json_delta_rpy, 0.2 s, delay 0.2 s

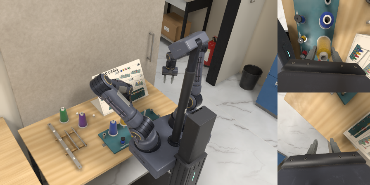R 395 -334 180, -1 0 -100, 64 77 0, 43. L 330 116 138, 0 0 -100, 100 0 0, 49. Base. Camera -703 925 1436, 57 -51 -64, -62 -78 7

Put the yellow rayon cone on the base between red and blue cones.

{"left": {"position": {"x": 0.3, "y": -0.1, "z": -17.4}, "grip": 0.30}}
